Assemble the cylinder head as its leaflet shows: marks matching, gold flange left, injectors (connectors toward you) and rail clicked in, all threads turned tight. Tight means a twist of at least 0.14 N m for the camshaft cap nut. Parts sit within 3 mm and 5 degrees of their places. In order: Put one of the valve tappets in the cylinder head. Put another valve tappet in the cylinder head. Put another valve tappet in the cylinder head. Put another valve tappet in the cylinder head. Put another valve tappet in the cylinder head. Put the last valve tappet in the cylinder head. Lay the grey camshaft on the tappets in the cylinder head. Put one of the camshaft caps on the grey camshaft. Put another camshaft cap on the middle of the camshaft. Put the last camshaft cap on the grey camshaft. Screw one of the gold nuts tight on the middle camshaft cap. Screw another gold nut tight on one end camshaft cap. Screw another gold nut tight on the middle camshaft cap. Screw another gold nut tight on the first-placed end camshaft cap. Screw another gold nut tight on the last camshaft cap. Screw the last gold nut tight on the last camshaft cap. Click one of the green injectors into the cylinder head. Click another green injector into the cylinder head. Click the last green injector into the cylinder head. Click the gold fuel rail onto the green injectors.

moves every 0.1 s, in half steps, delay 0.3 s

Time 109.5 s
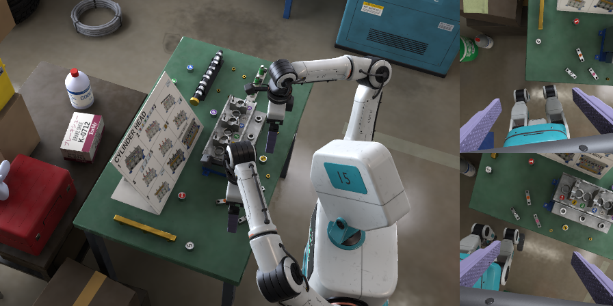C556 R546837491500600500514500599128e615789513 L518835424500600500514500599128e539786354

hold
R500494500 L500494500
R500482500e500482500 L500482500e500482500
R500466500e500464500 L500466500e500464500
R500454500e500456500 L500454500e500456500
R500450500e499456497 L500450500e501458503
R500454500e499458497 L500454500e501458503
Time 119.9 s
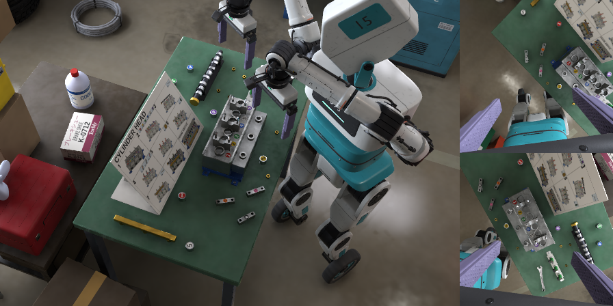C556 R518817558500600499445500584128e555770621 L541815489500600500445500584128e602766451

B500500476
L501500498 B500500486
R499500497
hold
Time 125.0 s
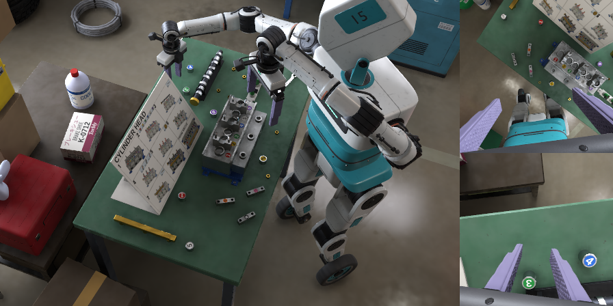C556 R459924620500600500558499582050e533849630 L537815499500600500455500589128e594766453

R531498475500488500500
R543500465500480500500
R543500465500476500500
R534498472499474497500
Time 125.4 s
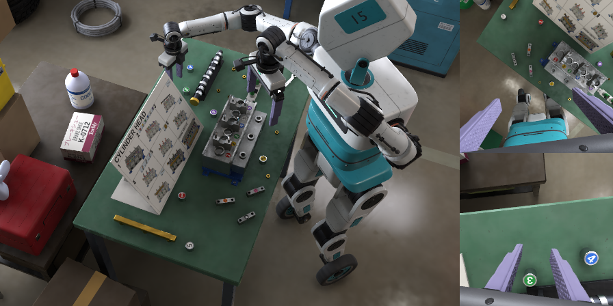C556 R462924617499600500556500583050e536848633 L537815499500600500455500589128e594766453

R522500483499476497500
R510500491498484499500
R503500497500492500500
hold
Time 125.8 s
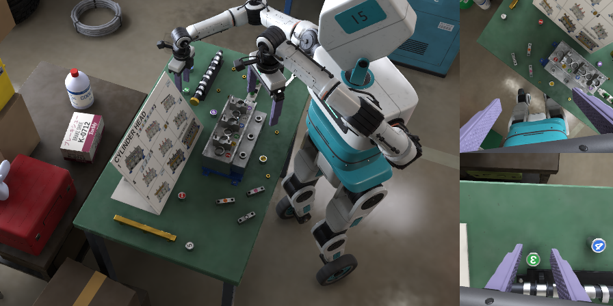C556 R470924610500600500538500593050e540845637 L537815499500600500455500589128e594766454

hold
hold
R506506496498500499500
R514512492
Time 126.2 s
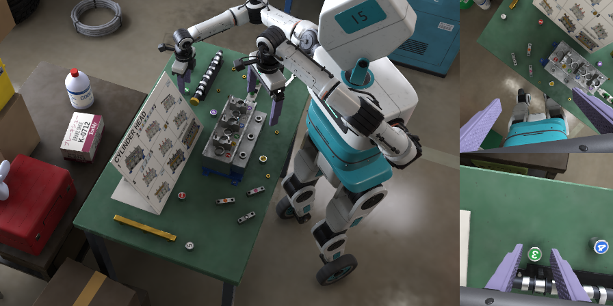C556 R471924610500600501534500594050e540844638 L537815499500600500455500589128e594766454

R510516495
R503518497
R501516498
R500510500
R499504502
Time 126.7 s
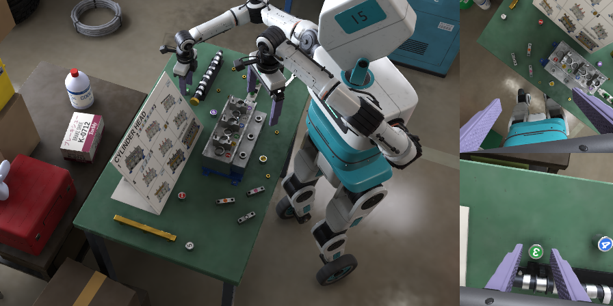C556 R473927609500600500534500594050e540845638 L537815499500600500455500589128e594766453

R500502500
hold
R500500500500502500460
R500500500500502500460
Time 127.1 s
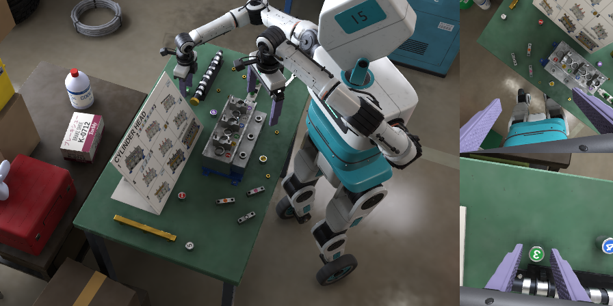C556 R473929609500600500534500594050e540845638 L537815499500600500455500589128e594766453

R500500500500500500460
hold
R500500500500500500461
hold
hold
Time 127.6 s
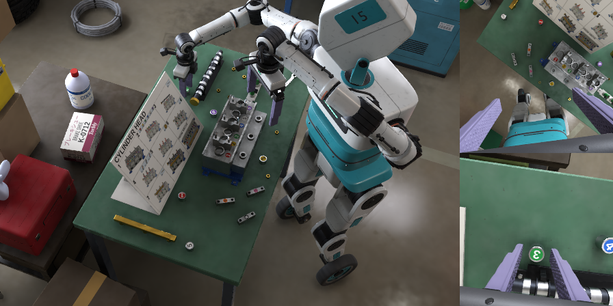C556 R473929609500600500535500594029e540845638 L537815499500600500455500589128e594766453

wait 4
R500486500
R501468498500502500500
R505444491500514500500
R512426481500528500500
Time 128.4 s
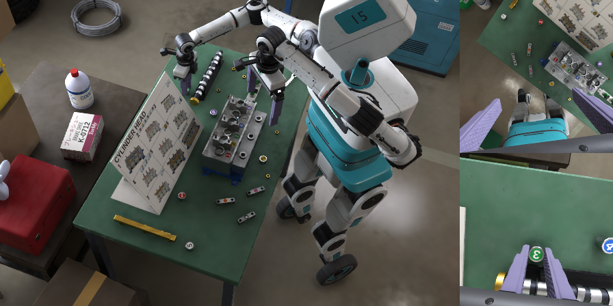C556 R473927609500600500535500594026e540845638 L537815499500600500455500589128e594766453

R522412465499538497500
R532410448499542497500
R539412438500544500500
R543418431500544500500
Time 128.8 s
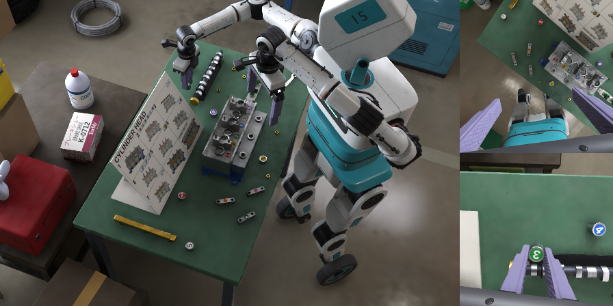C556 R475913604500600500552500586026e541839640 L537815499500600500455500589128e594766454

R547424426499542497500
R549430420499542497500
R552436415499542497500
R552440413498544499500e462516464
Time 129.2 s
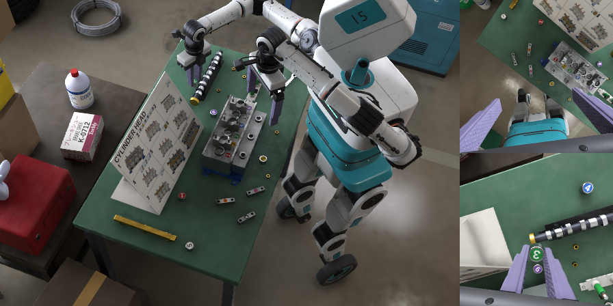C556 R484894590499600500576501565026e540837640 L537815499500600500455500589128e594766454

R554448409498544499500e455492460
R556458408499546497500e452480456
R557468406499548497500e451480449
R558480404498550499500e452478446
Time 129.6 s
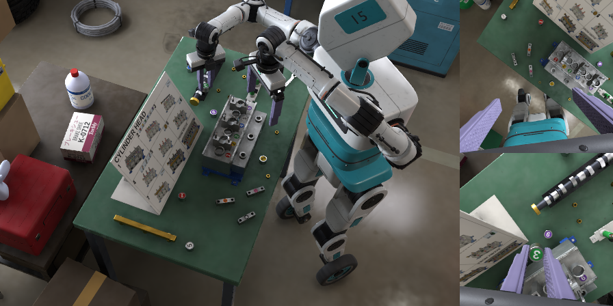C556 R497880568499600500595501532026e532839632 L537815499500600500455500589128e594766454

R556500410498552499500e459478446
R552520419498554499500e466480453
R539542436498550499500e476490461
R528560455498542499500e487506474
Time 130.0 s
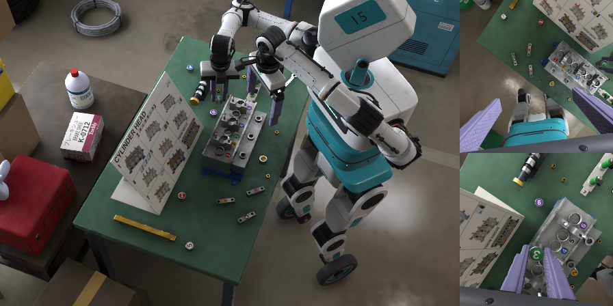C556 R508877551499600501600501500026e522835620 L537815499500600500455500589128e594766454

R516568474498530499500e497522490
R506566489498518499500
R501550496
R500532500
